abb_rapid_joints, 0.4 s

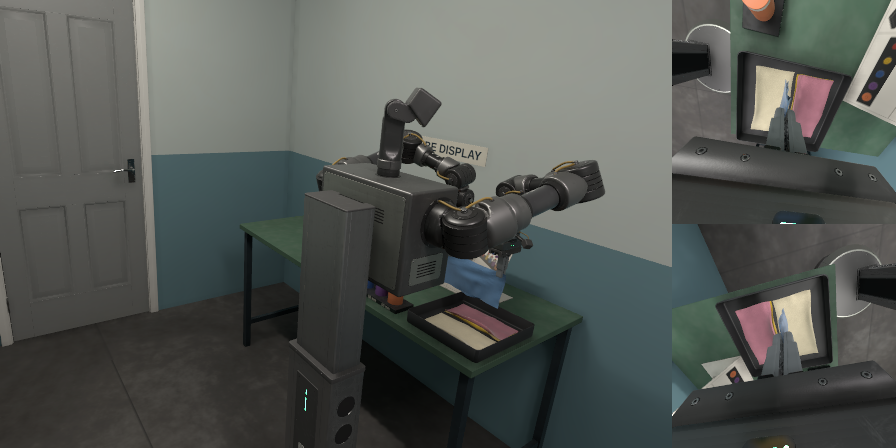R joints 109 16 -112 106 -69 13 90, 495 -119 1070, 0 0 -100, -100 2 0, 2. L joints 108 11 -110 102 -70 14 89, 498 89 1070, 0 0 -100, 100 -3 0, 3. Torso joints 831. Base. Camera -818 -888 1636, 59 75 -30, 80 -60 7
T_ROB_R: MoveAbsJ [109.4,15.6,-112.2,106.1,-68.9,13.4,90.3], vmax, fine, tool0;
T_ROB_R: g_MoveTo 2.4;
T_ROB_L: MoveAbsJ [108.1,11.5,-110.4,102.4,-70.1,13.7,88.6], vmax, fine, tool0;
T_ROB_L: g_MoveTo 2.7;
Set_torso [831.0];
Set_base [0.0,0.0,0.0];

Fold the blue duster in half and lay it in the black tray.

T_ROB_R: MoveAbsJ [104.4,14.0,-114.9,99.3,-66.9,10.5,84.9], vmax, fine, tool0;
T_ROB_R: g_MoveTo 0.0;
T_ROB_L: MoveAbsJ [103.3,10.3,-113.2,96.3,-68.1,10.7,84.5], vmax, fine, tool0;
T_ROB_L: g_MoveTo 5.0;
